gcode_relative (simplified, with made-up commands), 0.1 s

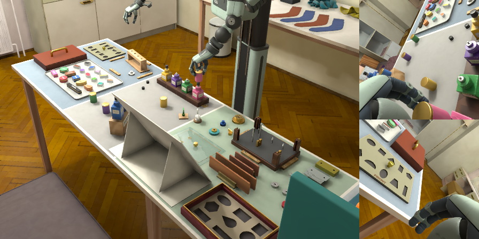R 473 -486 116, 9 -2 -100, 99 -8 9, 24, tips 12 21 105, 20 57 106, 5 58 106, -8 34 55. L 439 374 152, 1 2 -100, -97 25 -1, 26, tips 13 -20 104, 20 -58 105, 4 -59 105, -9 -37 46. Base. Camera 1173 1754 942, -35 -75 -56, -91 42 0

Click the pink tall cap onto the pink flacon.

T1 G91 G1 X0.0 Y0.0 Z0.0 A0.0 B0.0 C0.0 S24.6
T2 G91 G1 X0.0 Y-0.1 Z-1.2 A-0.2 B0.1 C0.0 S10.1
T2 M100 (thumb) 1.2 -6.0 -3.9
T2 M100 (index) -0.5 3.1 -1.4
T2 M100 (middle) 0.0 3.1 -1.4
